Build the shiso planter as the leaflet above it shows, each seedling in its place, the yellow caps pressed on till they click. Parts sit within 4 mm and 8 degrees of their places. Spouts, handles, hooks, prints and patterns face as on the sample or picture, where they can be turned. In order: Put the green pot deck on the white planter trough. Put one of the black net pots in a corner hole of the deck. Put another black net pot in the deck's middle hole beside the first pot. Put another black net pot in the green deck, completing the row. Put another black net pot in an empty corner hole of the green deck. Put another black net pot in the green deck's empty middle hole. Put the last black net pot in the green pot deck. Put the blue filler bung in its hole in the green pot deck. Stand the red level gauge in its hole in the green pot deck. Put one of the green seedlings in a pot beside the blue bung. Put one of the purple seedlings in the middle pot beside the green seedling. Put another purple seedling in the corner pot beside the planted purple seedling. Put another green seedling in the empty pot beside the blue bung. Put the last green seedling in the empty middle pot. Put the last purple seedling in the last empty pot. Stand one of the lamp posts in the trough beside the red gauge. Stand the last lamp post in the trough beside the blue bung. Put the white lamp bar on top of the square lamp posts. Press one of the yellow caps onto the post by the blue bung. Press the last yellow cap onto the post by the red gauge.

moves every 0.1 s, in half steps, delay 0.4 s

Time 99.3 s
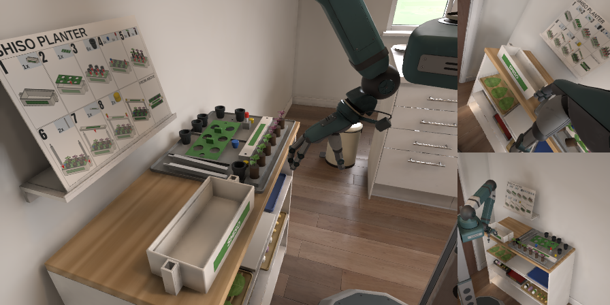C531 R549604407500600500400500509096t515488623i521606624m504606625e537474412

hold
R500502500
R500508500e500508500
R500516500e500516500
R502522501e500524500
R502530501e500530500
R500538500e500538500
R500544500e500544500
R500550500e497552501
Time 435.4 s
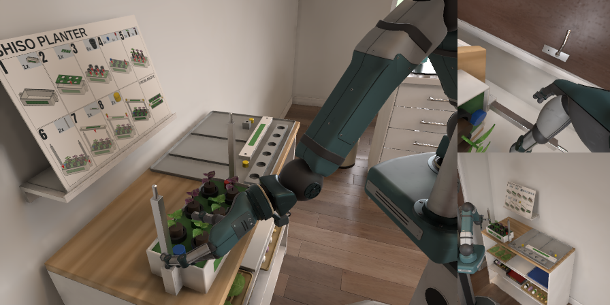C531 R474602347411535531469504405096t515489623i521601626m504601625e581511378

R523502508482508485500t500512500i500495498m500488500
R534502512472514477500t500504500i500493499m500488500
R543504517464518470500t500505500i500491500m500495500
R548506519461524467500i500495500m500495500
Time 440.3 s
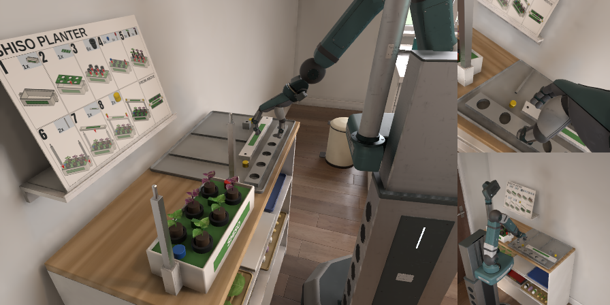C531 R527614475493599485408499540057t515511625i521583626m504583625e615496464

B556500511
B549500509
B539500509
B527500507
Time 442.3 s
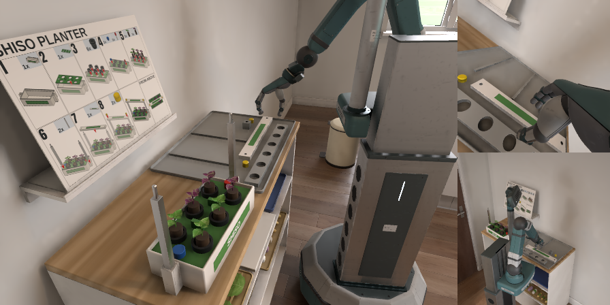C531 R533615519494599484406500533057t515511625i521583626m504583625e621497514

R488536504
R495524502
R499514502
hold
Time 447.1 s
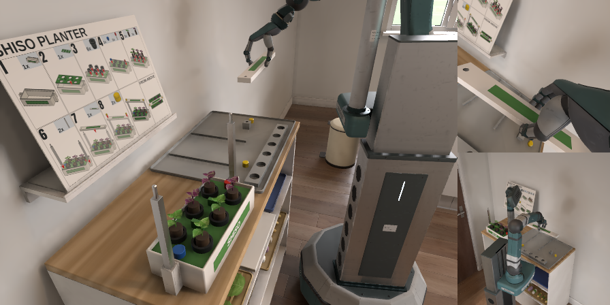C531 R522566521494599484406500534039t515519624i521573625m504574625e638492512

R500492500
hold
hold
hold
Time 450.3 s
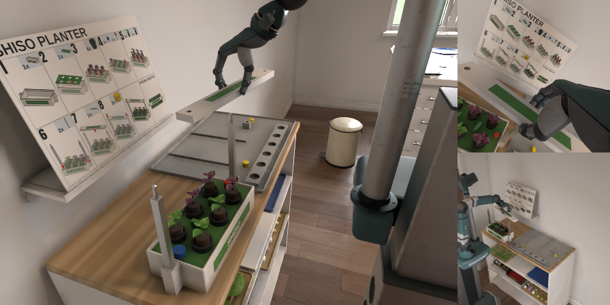C531 R497557420491599486416500554039t516519624i521573625m504574625e612492388

B484500498
B492500498
hold
hold
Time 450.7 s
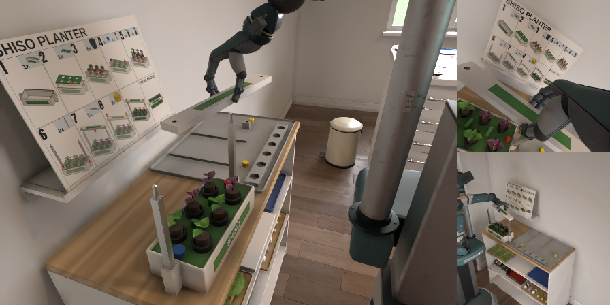C531 R493557409490599486417500556039t516519624i521573625m504574625e606492373

hold
hold
R494498492500498500500
R487496483500494500500
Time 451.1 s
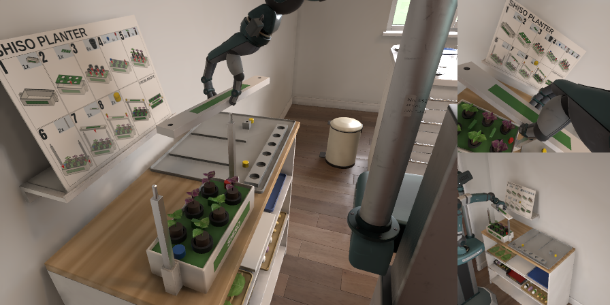C531 R492557407490599486417500556039t515519624i521573625m504574625e605492369

R473494463502490501500
R461494448501486503500
R459496443501484503500
R460500446502484501500
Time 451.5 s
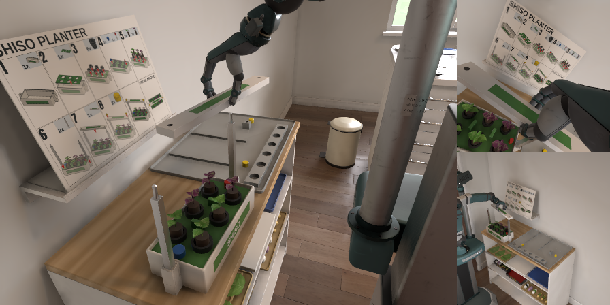C531 R492557406490599486417500555039t515519624i521573625m504574625e605492369

R469508455502488501500
R478516467499492502500
R490518481
R498514493
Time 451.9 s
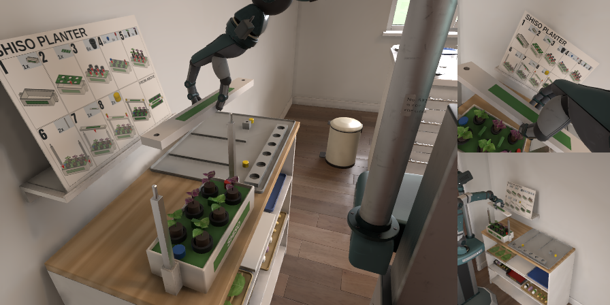C531 R483556394491599486411498545039t515519624i521573625m504574625e600493369

R501506498
hold
hold
R500510500
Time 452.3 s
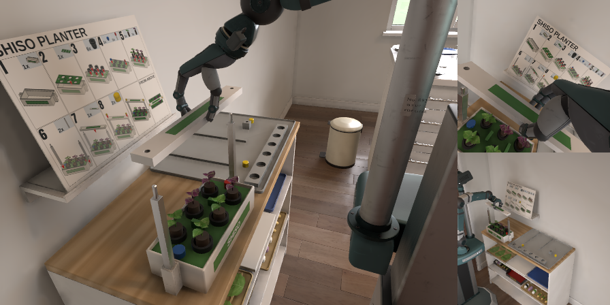C531 R480560390491599486409498542039t515519624i521573625m504574625e598493369

R501520498502498501500
R501530496
R501534496500498500500
R499528496500498500500
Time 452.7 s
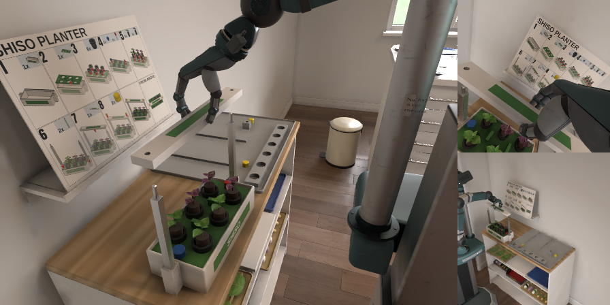C531 R480560390491599486409498542039t515519624i521573625m504574625e597493369

R499516497
R501506498
hold
hold
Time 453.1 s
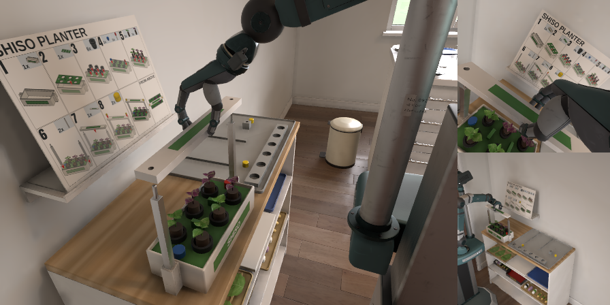C531 R480567389491599487409497541039t515519624i521573625m504574625e596494369

hold
R502504501
R502510501
R502514501
R500516500
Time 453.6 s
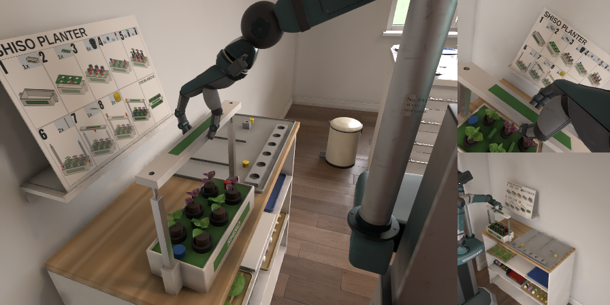C531 R480569389491599487408497540039t515519624i521573625m504574625e596494369

R500514500
R500512500
R502508501
R502506501
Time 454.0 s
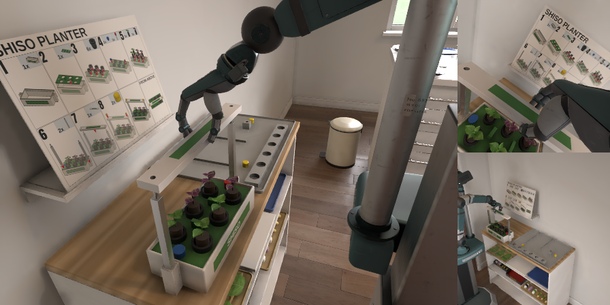C531 R480571389491599487409497540039t515519624i521573625m504574625e595494370

hold
hold
hold
R500504500
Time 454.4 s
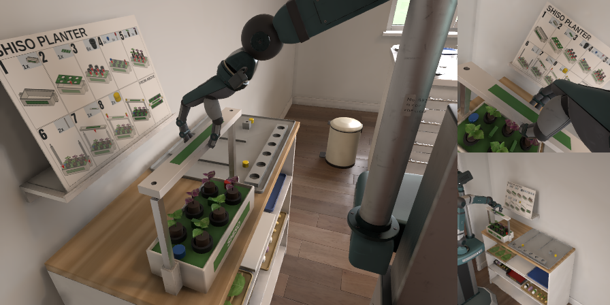C531 R480574389491599487409497540039t515519624i521573625m504574625e594494370

R500510500
R500514500
R500514500
R500510500
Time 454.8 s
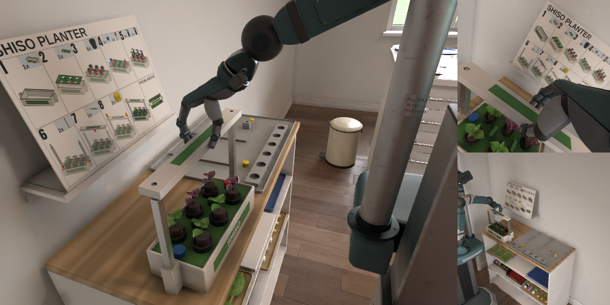C531 R480574389491599487409497540039t515519624i521573625m504574625e594494370

R500506500
hold
hold
R500502500t499509499i499494499m501496499
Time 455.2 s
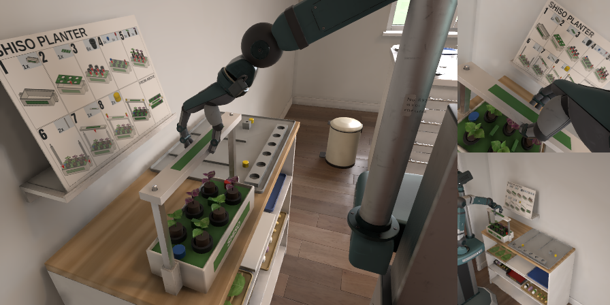C531 R480577389491599487409497540039t515519624i521573625m504574625e593494370

Rt500503500i500498500m500499500
Rt500499500i500501500m500501500
Rt500497500i500503500m500503500
Rt500495500i500505500m500505500
Rt500494500i500507500m500507500
Rt500496500i500505500m500504500
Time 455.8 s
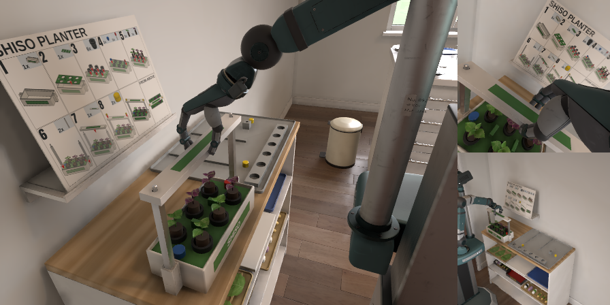C531 R480578389491599487409497540041t515518624i521574625m504574625e592494370

Rm500502500
hold
hold
R502488501
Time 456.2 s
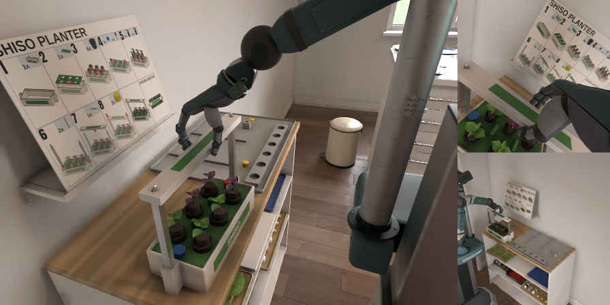C531 R480578389491599487409497540053t515513624i521581625m504581625e592494370

R502478501t500507500i500494500m500494500
R509468505500500500500t500513500i500488500m500488500
R517464512500504500500i500488500
R536472530500508500500t500503500i500498500m500499500
R558486546500514500500t500502500i500497500m500497500
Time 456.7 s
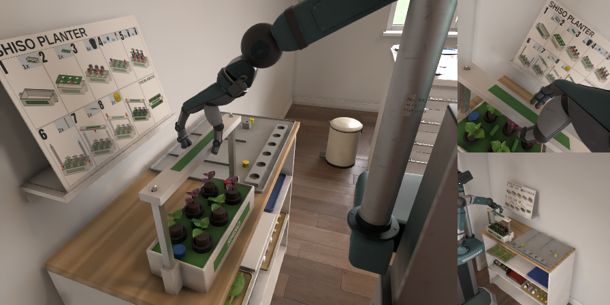C531 R480576389491599487409497540052t515513624i521580625m504580625e593494370

R575496558500518500500t500502499i500497499m500499500
R582502567500520500500t501508498i500493498m500496499
R583506570501522498500t500502500i500499500m499500500
R585506570499524497500t500505499i500498500m500499500
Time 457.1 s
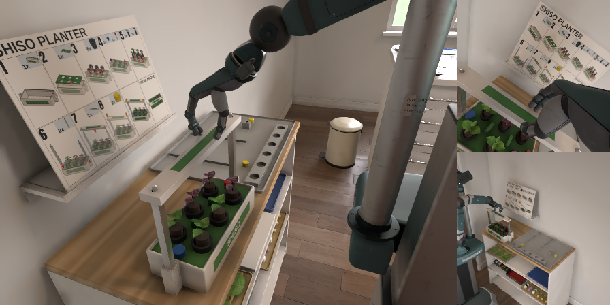C531 R485571393490599487410497544034t515523625i521571626m504572625e598493369

R587506571501524498500t500499501i500502501
R587508573501526498500t500505499i500497499m500497499
R587508573501526498500t500497501i500502501m500500501
R586510575501528498500m500500501
